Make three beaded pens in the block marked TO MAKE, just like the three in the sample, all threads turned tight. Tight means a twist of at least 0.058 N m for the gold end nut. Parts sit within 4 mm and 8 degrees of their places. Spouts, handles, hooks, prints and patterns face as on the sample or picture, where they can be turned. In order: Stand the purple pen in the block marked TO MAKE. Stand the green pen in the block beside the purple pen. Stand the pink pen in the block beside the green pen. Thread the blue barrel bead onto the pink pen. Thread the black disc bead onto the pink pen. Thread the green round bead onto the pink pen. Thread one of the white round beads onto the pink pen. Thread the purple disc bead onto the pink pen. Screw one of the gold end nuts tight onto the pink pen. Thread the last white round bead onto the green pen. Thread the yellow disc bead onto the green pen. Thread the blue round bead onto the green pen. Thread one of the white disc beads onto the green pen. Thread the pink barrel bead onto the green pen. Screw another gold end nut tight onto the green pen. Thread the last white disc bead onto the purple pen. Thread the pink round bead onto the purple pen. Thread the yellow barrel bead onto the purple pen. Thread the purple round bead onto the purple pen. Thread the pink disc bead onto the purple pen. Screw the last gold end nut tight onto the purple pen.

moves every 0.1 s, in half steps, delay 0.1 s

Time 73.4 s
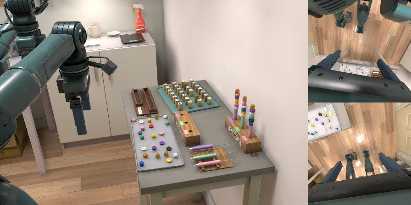C527 R451596421499600500510500401110e433552350 L404585479500600499489501599110e387541552

hold
B501501500
B503504499
B506508498
B509512497
B511516496
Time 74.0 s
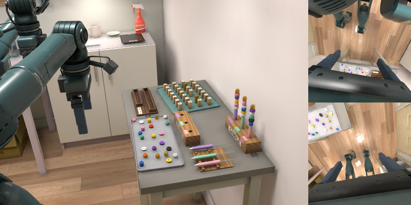C527 R452596423499600500510500401110e434552352 L405585480501600499490501599110e388541553

B514520495
B517523494
B520526494
B522529493
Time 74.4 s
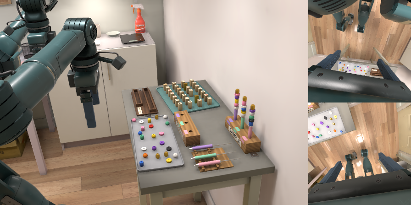C527 R456596430499600500509500400110e438552359 L411585488501600499491501600110e395541561

B523531492
B525533492
B526536491
B528538491
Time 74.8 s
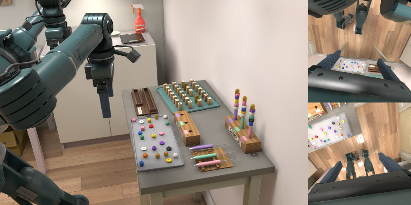C527 R465596441499600500507500400110e444552371 L420585501501600499493501600110e406541574

B529538490
B529539491
B529539490
B529539490
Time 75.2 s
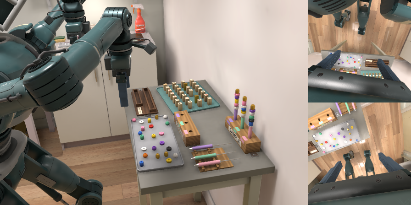C527 R475596455499600500504500400110e453552386 L433585516500600499496501600110e420541590

B529538490
B528538491
B527537491
B526535492
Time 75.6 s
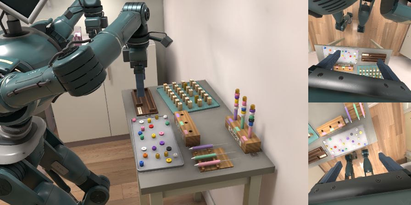C527 R486596469499600500501500400110e462552400 L446585531500600499499501600110e435541605

B524532492
B522530493
B521528493
B518524494
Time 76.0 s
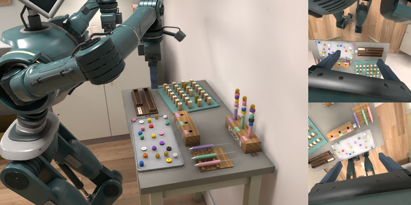C527 R496596481499600500499500400110e470552412 L457585544500600499501501600110e448541618

B516521495
B513517496
B510514496
B507510497
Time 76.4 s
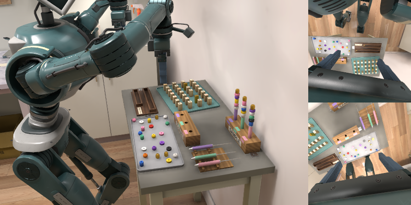C527 R503596489499600500497500400110e476552421 L464585552500600499503501600110e457541626

B504506499
hold
hold
R500500498500526500460
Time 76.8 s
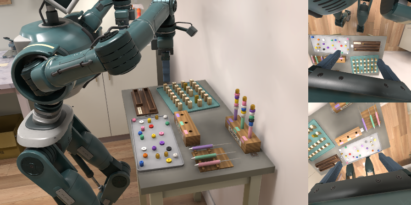C527 R505596491499600500497500400110e477552423 L467585555500600499503501600110e459541629

R500500500500554500460
R500500500500582500460
R500500500500602500460e490478500
R500498500500612500460
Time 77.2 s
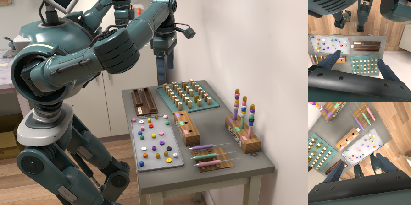C527 R504596491499600500463500407091e477551423 L466585554500600499503501600110e459541629

R500498500500614500460
R500500500500614500460e488474503
R500500500500614500460
R500500500500614500500
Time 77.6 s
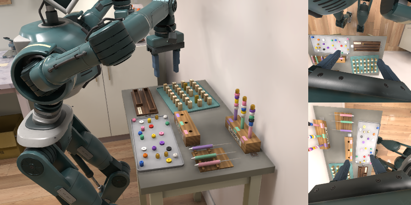C527 R504596491499600500406499465055e474545423 L467585554500600499503501600110e459541629

R500500500500612500500e487476505
R500500500500594498500
R500502500500570498500
R505512495500544500500
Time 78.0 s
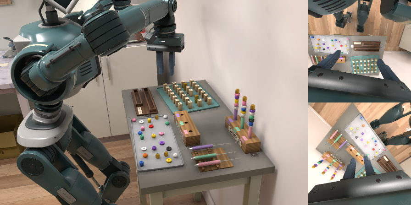C527 R504596491499600500408499540024e472540424 L466585554500600499503501600110e459541629

R510528489500524502500
R520554483500520502500
R529576476498524500500e510526491
R536584472498530500500e513528495
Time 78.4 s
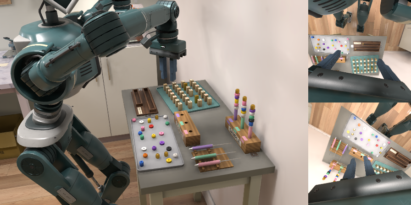C527 R507602489498600500421499562024e472542423 L466585554500600499503501600110e459541629

R541580475500532500500e516530500
R548580476500534500500
R554582476498536500500
R559582479498538500500
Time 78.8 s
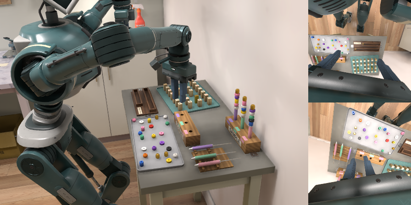C527 R515619483497600500438499578024e476549423 L466585554500600499503501600110e459541629

R561580479498538500500
R563576480500536500500
R566574482500532500500
R564568484498530500500
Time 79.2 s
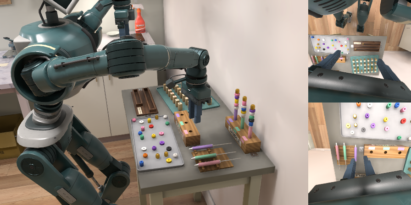C527 R528636479496600499462499592024e482558427 L466585554500600499503501600110e459541629

R559558489498526499500
R544540493500520498500
R526524496500512500500
R514512499500506500500
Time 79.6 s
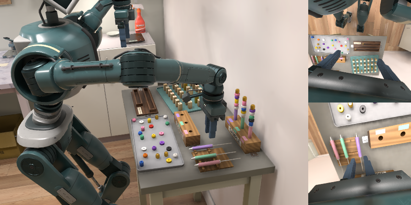C527 R539649476495600499480500598024e487568434 L467585554500600499503501600110e459541629

R506506500
R504502499500502498500
hold
hold
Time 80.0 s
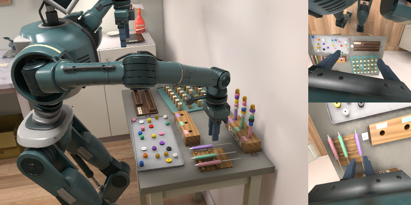C527 R541651476495600499483500599024e488569435 L466585554500600499503501600110e459541629

R500498500
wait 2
R499512502502500500500
R499524502
R499538502
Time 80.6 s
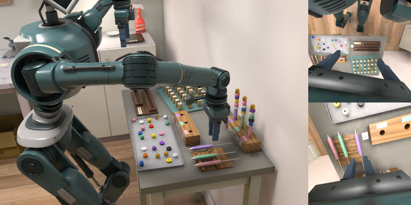C527 R541651476496600499483500599024e488570435 L466585554500600499503501600110e459541629

R499544504
R499538502
R498526500
R500514500
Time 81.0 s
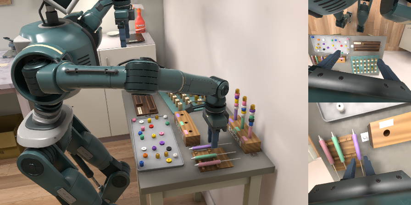C527 R541660477495600499483500599024e489574436 L467585554500600499503501600110e459541629

R500508502
R500504500
hold
hold
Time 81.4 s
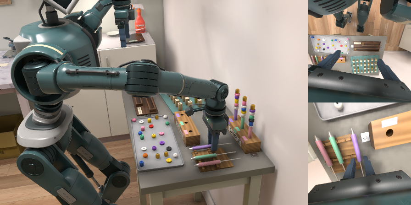C527 R541662477496600499483500599024e489576437 L466585554500600499503501600110e459541629

hold
R500498500500502500482
hold
R500500500
hold
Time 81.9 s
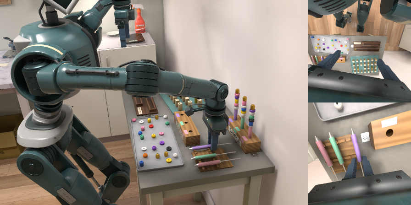C527 R541662476496600499484500599015e489575436 L466585554500600499503501600110e459541629

hold
hold
R500494500e500492502
R500480500e500482502
R499470504502498500500
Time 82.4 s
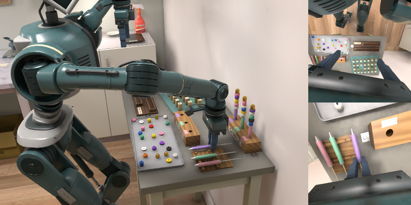C527 R541661476495600499484500599011e489575437 L466585554500600499503501600110e459541629

R496468509506494499500
R494472516511490495500
R497478519520484489500
R495480522525478485500
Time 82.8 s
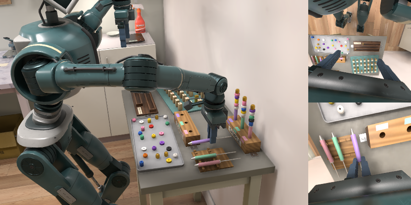C527 R540655478497600503480496598011e488571434 L466585554500600499503501600110e459541629

R493480522527476485500
R492478527525478485500
R491478529525478485500
R491478529527476485500
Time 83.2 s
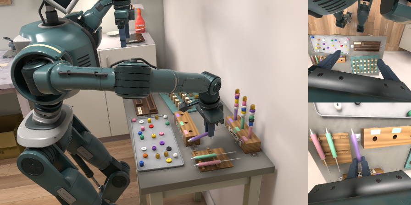C527 R539651483506597522464482591011e484571425 L466585554500600499503501600110e459541629

R490476527527476485500
R490476527527476485500
R490478527526478487500
R490478527526478487500
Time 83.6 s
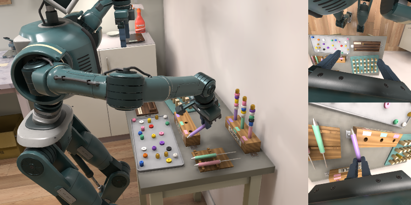C527 R537645490512590542446470579011e479574417 L466585554500600499503501600110e459541629

R488478528527476485500
R488480528527476485500
R488482526527478485500
R488482526527478485500
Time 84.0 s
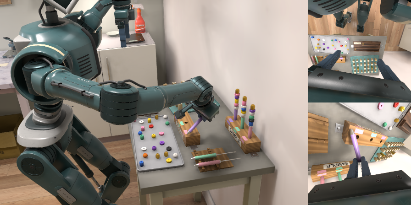C527 R535641495512579561431463562011e476580412 L466585554500600499503501600110e459541629

R488482526527476485500
R486482528525476485500
R486484528525476485500
R484484529527476485500
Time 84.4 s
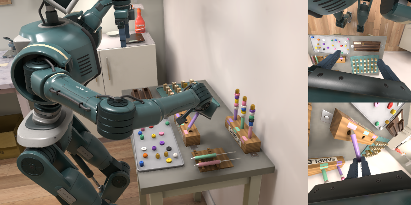C527 R532637501508564576418462542011e473588410 L466585554500600499503501600110e459541629

R482484529527476485500
R481486531527478485500
R481486533527478485500
R481488531527476485500
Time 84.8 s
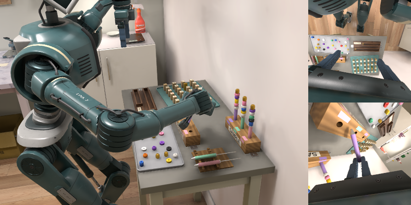C527 R529633507501548588408465520011e472598411 L466585554500600499503501600110e459541629

R481490531527476485500
R481494530527476485500
R479496530525478485500
R479496530525478485500
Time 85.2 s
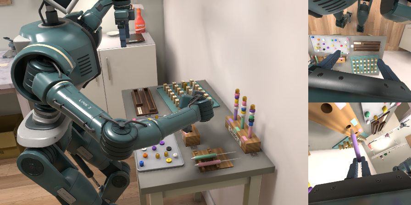C527 R525631513489530595403474497011e473607416 L466585554500600499503501600110e459541629

R481496530527478485500
R480496528527476485500e510528541
R480498528525478485500
R483498523521480486500
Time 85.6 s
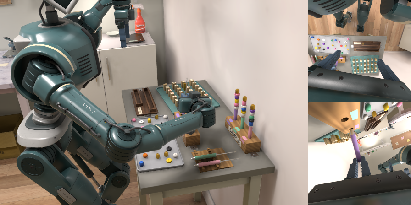C527 R521630519476513596403488477011e474614424 L466585554500600499503501600110e459541629

R487500515514486490500
R492498510509492494500
R495500505505496497500
R497500503
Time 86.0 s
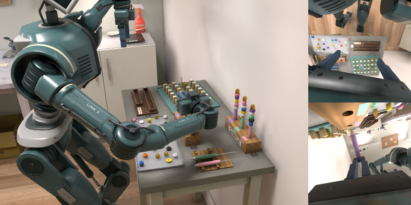C527 R518630523466504594406498466011e476618430 L466585554500600499503501600110e459541629

hold
hold
hold
R502510500
R502520500498500499500
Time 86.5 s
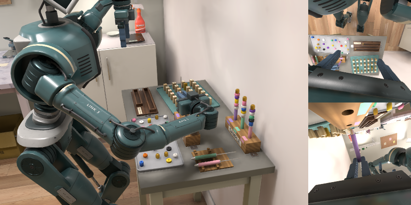C527 R518630523466503594406499466011e476618431 L466585554500600499503501600110e459541629

R500526500
R500526500
R500530500
R500532500
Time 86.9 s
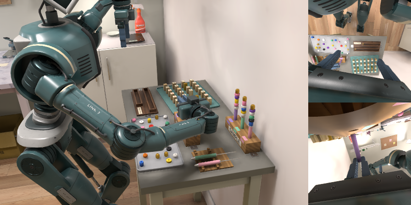C527 R518636523466504594406500466011e475619432 L466585554500600499503501600110e459541629

R500532500
R500526500
R500516500
hold
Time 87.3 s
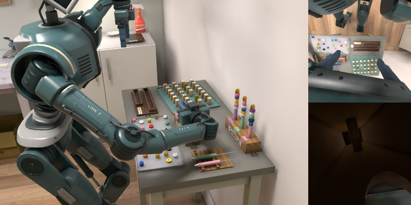C527 R518641523466504594406500466011e475622435 L466585554500600499503501600110e459541629

hold
hold
R500504500498500500510
R500504500498500500508
hold
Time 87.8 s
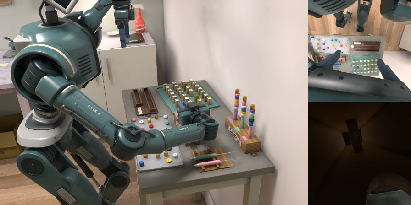C527 R518642523465504594406499465015e475622435 L466585554500600499503501600110e459541629

hold
R502498493
R508498482
R516496457
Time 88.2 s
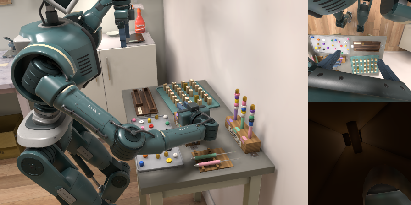C527 R518642522465505594406499465019e475622435 L466585554500600499503501600110e459541629

R526496432
R530496422500500500507
R528498429
R520500450495504503500
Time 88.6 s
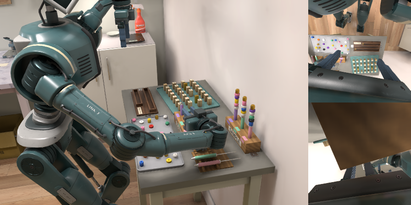C527 R524641509466505594406499466026e475620432 L466585554500600499503501600110e459541629

R513504470484510510500
R510506481475516515500
R510506483471518515500
R512508481469518516500e491468457
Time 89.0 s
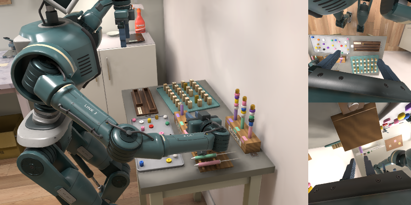C527 R526642502473514595404488474026e474617426 L466585554500600499503501600110e459541629

R512508481469518516500
R512508481471520515500
R511508479471520517500
R513508476471518517500
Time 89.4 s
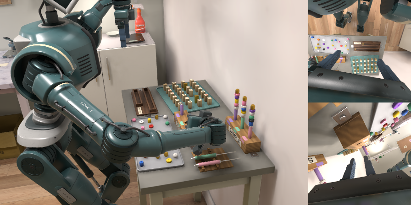C527 R529644498483533593404473492026e472610418 L466585554500600499503501600110e459541629

R511508477471518515500
R511508477471518515500
R511508477469520516500
R511508477469520516500
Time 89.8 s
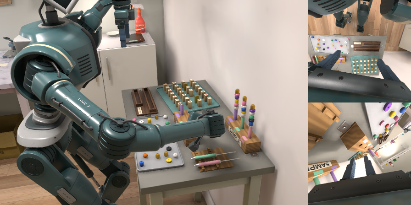C527 R531645493490550586409461512026e472604413 L466585554500600499503501600110e459541629

R510508475471518515500
R508508475471518517500
R508508475469518518500
R508506475469518516500
